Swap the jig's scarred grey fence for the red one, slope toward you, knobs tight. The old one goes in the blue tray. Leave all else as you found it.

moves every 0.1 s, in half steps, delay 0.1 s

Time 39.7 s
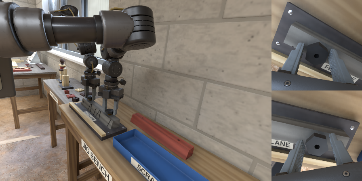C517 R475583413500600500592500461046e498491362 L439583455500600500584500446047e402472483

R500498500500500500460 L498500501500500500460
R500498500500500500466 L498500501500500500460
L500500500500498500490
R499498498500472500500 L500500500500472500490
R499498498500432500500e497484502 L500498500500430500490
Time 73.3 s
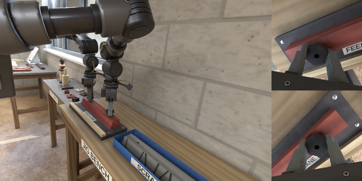C517 R475583413500600500516500401033e496482365 L439583455500600500508500400034e400487493

hold
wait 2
R500500500500546500500 L500500500500544500500
R500500500500590500500 L500500500500590500500
R500500500500616500500 L500500500502616499500e503476489
R500500500500620500500 L500500500502620499500
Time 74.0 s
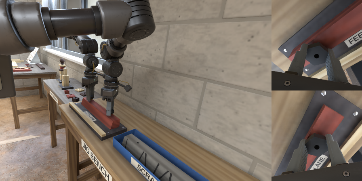C517 R475583413500600500478500402033e496483364 L439583455500600500470500405034e400486493

R500500500500620500500 L500500500500620500500
R500500500500620500500e504510495 L500500500500620500500e502474487
R500500500500620500500 L500500500502620499500
R501500502500620500500 L500500500502620499500
R501500502500620500500 L500500500500618500500e502476487
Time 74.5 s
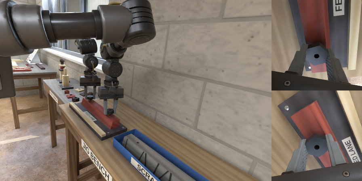C517 R475583413500600500405500468033e497487363 L439583455500600500403500476034e401480489

R501500502500622500500 L500500500500620500500
R501500502500620500500 L501500502500620500500e503472482
R501500502500618500500e500504500 L501500502500620500500
R503500501500618500500e497486502 L501500502500618500500
R503500501500620500500 L501500502500620500500e499496498
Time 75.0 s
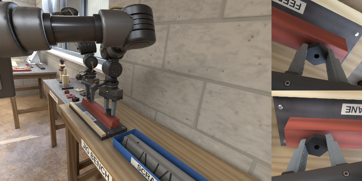C517 R475583413500600500424500565033e498490362 L439583455500600500429500571034e402474485

R503500501500620500500 L503500501500618500500
R503500501500620500500 L503500501500618500500e499504506
R503500501500618500500e500496500 L502500499500618500500
R503500501500620500500e496486505 L502500499500620500500e499502503
R503500501500620500500 L502500499500620500500
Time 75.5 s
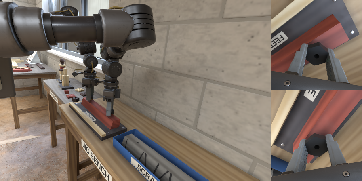C517 R475583413500600500515500599033e498490362 L439583455500600500522500597034e402473484

R504500500500622500500 L502500499500620500500e499506506
R503500498500620500500e502510496 L502500499500620500500e499504506
R503500498500618500500e498490501 L502500499500620500500
R503500498500620500500e497488502 L502500499500620500500e501504502
R502500499500620500500 L502500499500618500500
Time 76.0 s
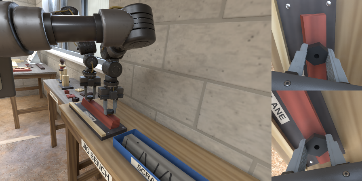C517 R475584413500600500592500538033e498490362 L439583455500600500595500531034e402473485

R502500499500620500500 L502500499500618500500e499506503
R502500499500612500500 L502500499500614500500
R502500499500572500500 L500500500500574500500
R502500499500532500500
hold
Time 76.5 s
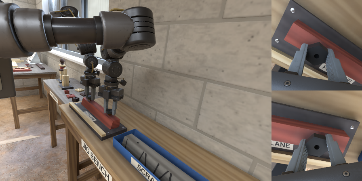C517 R475584413500600500590500457033e498492362 L439583455500600500587500451034e402473484

L500500500500500500500
hold
R501500497500500500513 L500500500500500500513
hold
hold
hold
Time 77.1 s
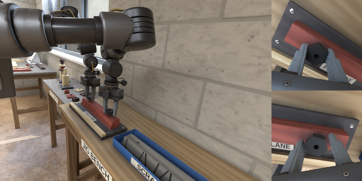C517 R475584413500600500590500456046e498492362 L439583455500600500587500450042e402473484

hold
L499500498
R500500500500474500500e500492500 L499500498500476500500
R500500500500432500500 L499500498500434500500
R500500500500398500500e496482505 L500500500500400500500
R498500501500386500500 L500500500500386500500
